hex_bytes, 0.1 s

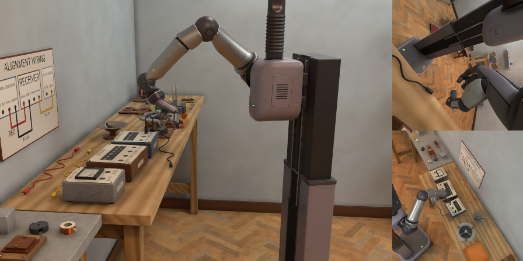R -98 425 1561, -5 95 -31, 99 2 -10, 12, tips 14 22 90, 14 57 92, 5 36 62, -9 34 56. Base. Camera 1418, 0 26 96, 100 0 0

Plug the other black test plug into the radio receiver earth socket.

8307F98BA7F38077ACD8E800800800800800800800800800800800800800800800
